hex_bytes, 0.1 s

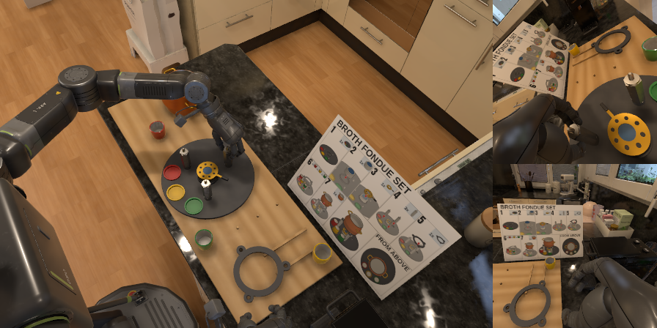R 34 845 173, -8 85 53, 99 0 14, 35, tips 15 21 124, 24 71 125, 6 72 125, -10 40 66, -22 39 60. L -53 976 671, -1 100 0, -82 -1 57, 24, tips 13 -27 124, 24 -66 125, 7 -66 125, -10 -43 56, -22 -42 51. Base. Camera 1074, 0 84 54, 100 0 0

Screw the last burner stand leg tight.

800800800800800800A268008008008008008008008008008008008008008008008008087F97F980164CACA80080080080080080080080080080080082680D81A826800800800
